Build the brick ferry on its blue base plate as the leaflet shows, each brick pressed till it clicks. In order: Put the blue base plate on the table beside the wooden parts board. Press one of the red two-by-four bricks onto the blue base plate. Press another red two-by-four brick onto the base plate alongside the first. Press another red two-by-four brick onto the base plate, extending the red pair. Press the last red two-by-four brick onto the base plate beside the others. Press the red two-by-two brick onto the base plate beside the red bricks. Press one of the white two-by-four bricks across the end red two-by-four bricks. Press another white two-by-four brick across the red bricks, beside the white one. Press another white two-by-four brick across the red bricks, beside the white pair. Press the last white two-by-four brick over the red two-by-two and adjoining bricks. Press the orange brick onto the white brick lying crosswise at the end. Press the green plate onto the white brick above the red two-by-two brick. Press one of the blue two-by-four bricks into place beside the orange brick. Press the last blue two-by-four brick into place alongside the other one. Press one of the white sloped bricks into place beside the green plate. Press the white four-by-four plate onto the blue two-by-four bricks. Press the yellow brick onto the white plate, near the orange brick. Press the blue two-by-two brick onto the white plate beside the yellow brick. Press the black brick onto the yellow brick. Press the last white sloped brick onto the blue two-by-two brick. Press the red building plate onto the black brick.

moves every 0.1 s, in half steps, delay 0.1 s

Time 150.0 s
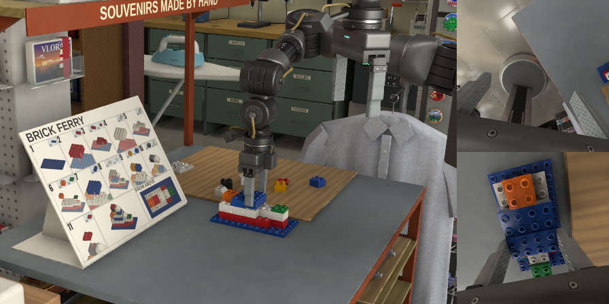C518 R521652619499600500544500590062e550557665 L555569517500600500470500595110e619485489

hold
R500526500
hold
hold
R500512500
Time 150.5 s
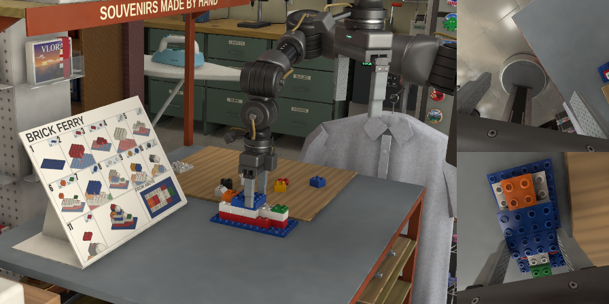C518 R521652619499600500544500590062e550558665 L555569517500600500470500595110e619485489

R500502500499500498513
R500498500
hold
hold
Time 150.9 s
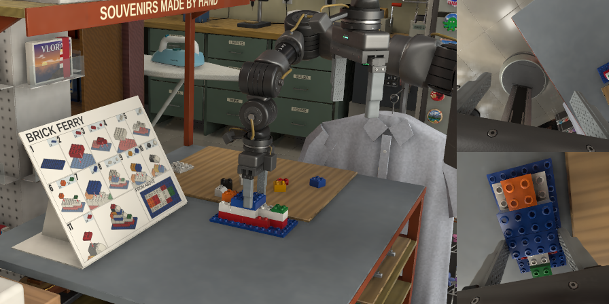C518 R521652619500600500544500590075e550558665 L554569517500600500470500595110e619485489

R502494499
R501476502
R500456508
R499452523500498500500
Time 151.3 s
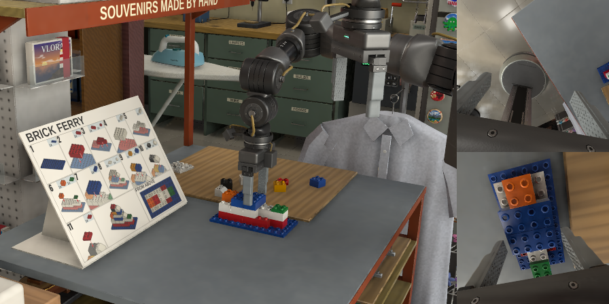C518 R521648620500600500544500590075e551556666 L554569517500600500470500595110e619485489

R497460545500494500500e528478531
R496480570500486500500
R494496590500478500476
R493510602500472500500
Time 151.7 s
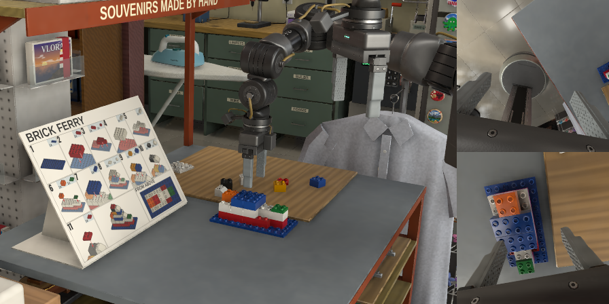C518 R520642632500600500535500594075e559554675 L554569517500600500470500595110e619485489

R494516604500468500500
R493518602500466500500
R493516600502464501500
R493516602502464501500e536510531
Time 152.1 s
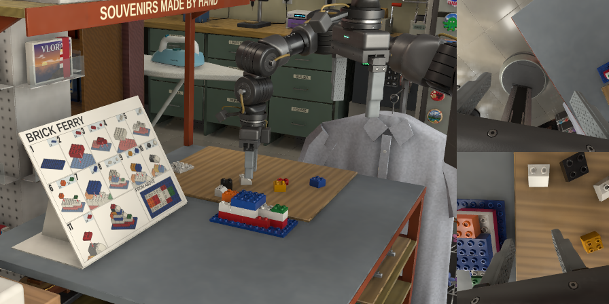C518 R519646653500600500513500599051e568558684 L554569518500600500470500595110e619485489

R494518604500466500500
R494520604500468500500
R494522598502472501500
R496524583502480501500
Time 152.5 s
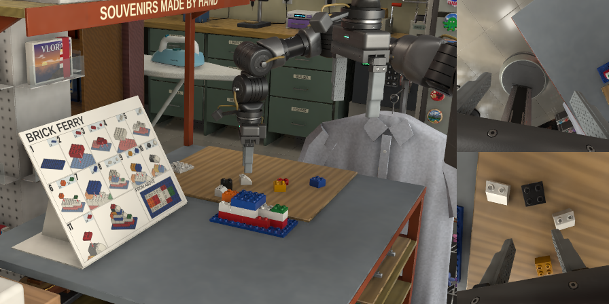C518 R518650674500600500490500600051e573561688 L554569518500600500470500595110e619485489

R496524562500486500500
R497516532
R499506511
hold
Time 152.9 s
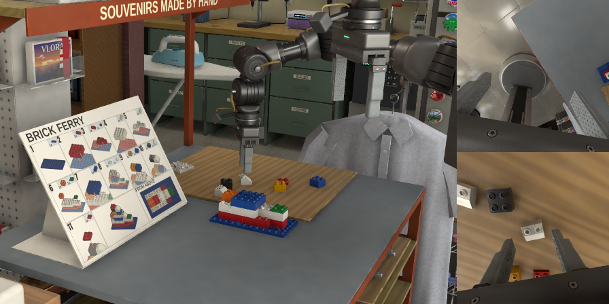C518 R517653683500600499484501599051e573562688 L554569518500600500470500595110e619485489

hold
hold
hold
R500514500
R500528500
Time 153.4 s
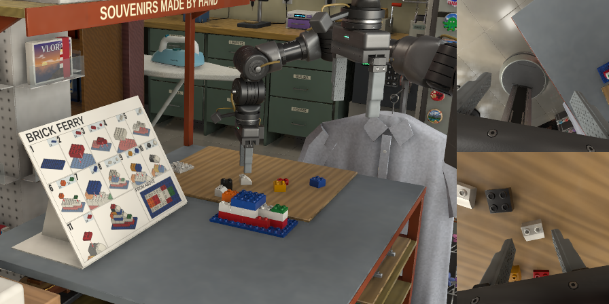C518 R517654683500600500484500599051e573563688 L554569518500600500470500595110e619485489

R500534500e493520498
R500532500
R502524501
R500514500
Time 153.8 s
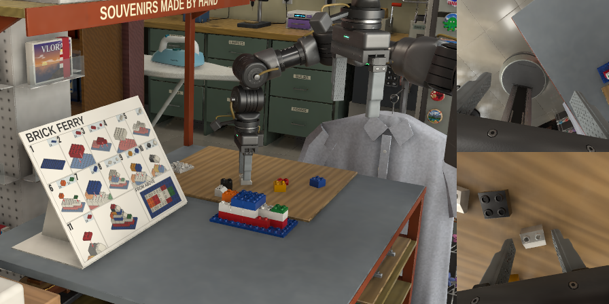C518 R517660683501600500484500599051e572566688 L554569518500600500470500595110e619485489

R500506500
hold
hold
R500500500500500500467
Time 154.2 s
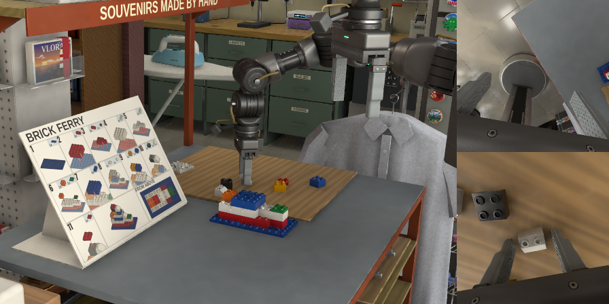C518 R517662683500600500484500599051e572566687 L554569517500600500470500595110e619485489

hold
hold
hold
hold
hold
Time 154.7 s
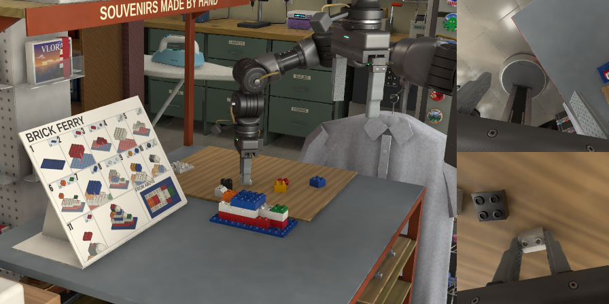C518 R517662683500600500484500599030e572566687 L554569517500600500470500595110e619485489

R501494498
R501476496
R502456487
R507450462500504500500
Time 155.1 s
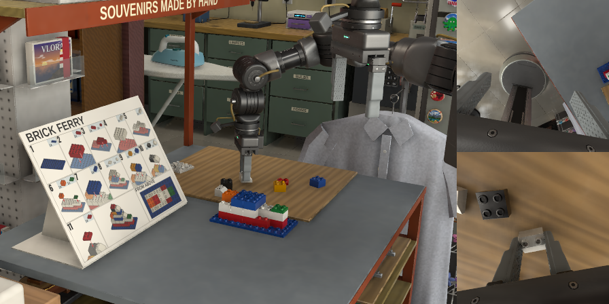C518 R517657682500600500484500599030e573565688 L554569518500600500470500595110e619485489

R512456436502510499500
R513466412502518499500
R516476401500524500500
R517480397498528501500
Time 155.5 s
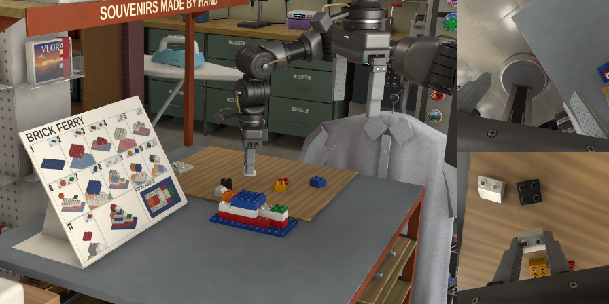C518 R520650666500600501496499600030e573563688 L554569517500600500470500595110e619485489

R519482396498532499500
R519484396499534498500
R518484394499534498500e458480465
R518484392500534500500e454470458
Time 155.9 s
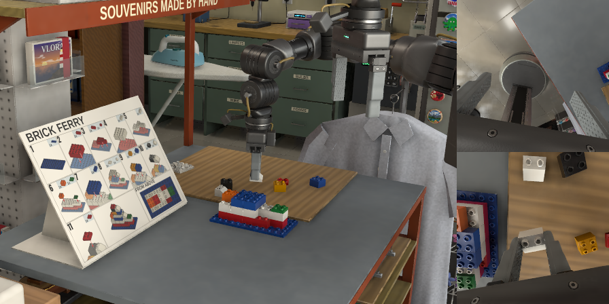C518 R523647645500600501518500598030e566561683 L554569518500600500470500595110e619485489

R518482394500534500500e452466452
R519484396498530501500e453474449
R518490401498526499500e452482446
R514500416498520499500
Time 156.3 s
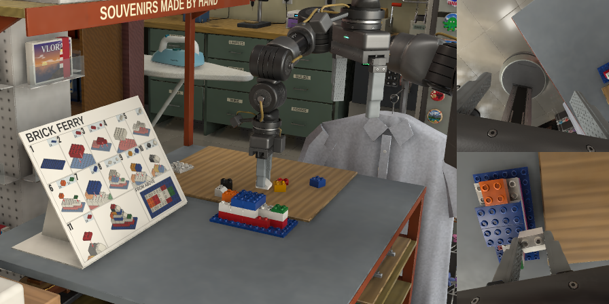C518 R527644623500600500539500592030e556555672 L554569517500600500470500595110e619485489

R509510439499512498500
R505510469
R501504489
hold
